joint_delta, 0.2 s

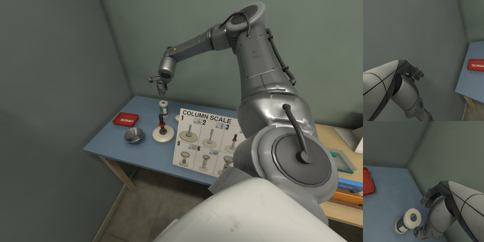R joints 104 70 -120 84 -99 41 -118, 717 -387 188, 1 0 -100, 95 -31 0, 56, tips 13 15 134, 25 88 135, 7 87 136, -11 43 71. L joints 89 64 -47 112 77 -99 65, 642 205 473, 0 0 -100, -100 0 0, 104, tips 9 10 133, 25 -112 135, 6 -113 135, -11 -113 131. Torso joints 761. Base. Head -39 44. Camera 120 -53 613, 55 -46 -70, -64 -77 0

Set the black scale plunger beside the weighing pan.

R554522481592464529564485t501506500i500493500m500492500r500501499 L501499500498500500499500 T499
